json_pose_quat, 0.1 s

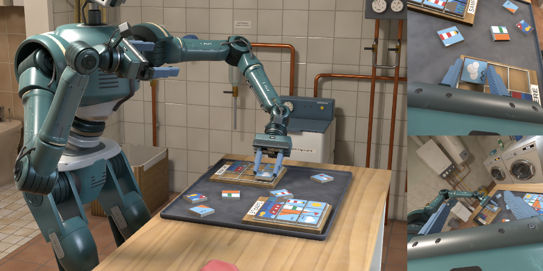R 376 -145 1218, 32 94 -10, 85 -33 -40, 110. L 462 243 846, 18 -76 -63, -97 -23 1, 50. Base. Camera 1295 -1336 1426, -54 80 -26, 83 56 0
{"right": {"position": [0.376, -0.145, 1.218], "rotation": [0.495, -0.679, -0.299, -0.452], "gripper": 0.110}, "left": {"position": [0.462, 0.243, 0.846], "rotation": [0.270, 0.710, -0.557, 0.335], "gripper": 0.050}, "base": [0.000, 0.000, 0.000]}

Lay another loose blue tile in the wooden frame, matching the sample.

{"left": {"position": [0.461, 0.241, 0.839], "gripper": 0.048}}
